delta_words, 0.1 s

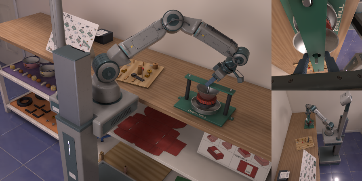R 412 762 1312, -42 84 34, -60 2 -80, 40. Base. Camera 929, 2 53 85, 100 -4 0

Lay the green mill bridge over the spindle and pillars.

R right 1 up 2 away 3 tipnear 3 tipleft 2 close 10 B500500500
